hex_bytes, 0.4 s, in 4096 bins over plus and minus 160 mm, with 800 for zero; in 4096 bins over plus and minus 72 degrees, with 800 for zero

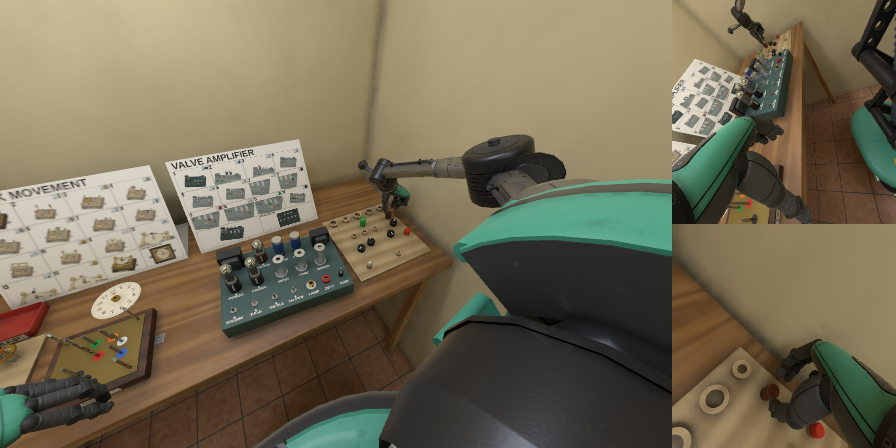R 211 530 665, 0 100 1, 80 0 59, 31, tips 15 24 124, 24 69 125, 7 70 125, -10 40 66, -21 39 60. L -379 427 17, 0 100 0, -62 0 -79, 96, tips 15 12 123, 21 -106 124, 4 -106 125, -13 -107 122, -28 -104 102. Base. Head -37 42. Camera 590, 1 68 73, 100 -1 0

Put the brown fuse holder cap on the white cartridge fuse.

8037FC8FC800800800AD9800800800800800800800800800800800800800800800800800800800800800000800800800800800800800800800800800800800800800800800800800800
